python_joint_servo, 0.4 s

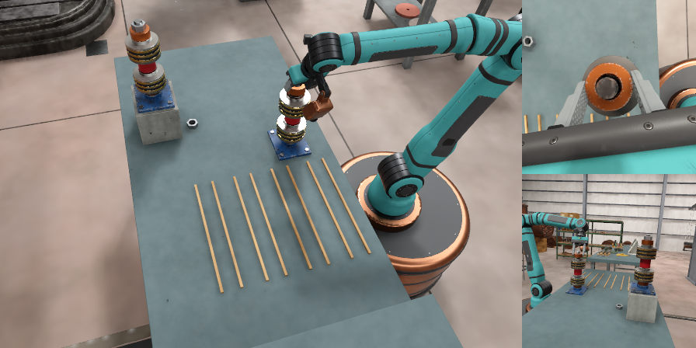R joints 11 -21 117 -29 76 -103, 447 -180 267, 7 -49 -87, -99 -13 0, 56. Camera 890 746 1111, -22 -58 -79, -95 30 4
arm.servo_j([0.186, -0.372, 2.041, -0.510, 1.325, -1.796])
arm.gripper.move(0.056)

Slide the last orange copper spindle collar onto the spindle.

arm.servo_j([0.186, -0.372, 2.061, -0.512, 1.308, -1.788])
arm.gripper.move(0.042)
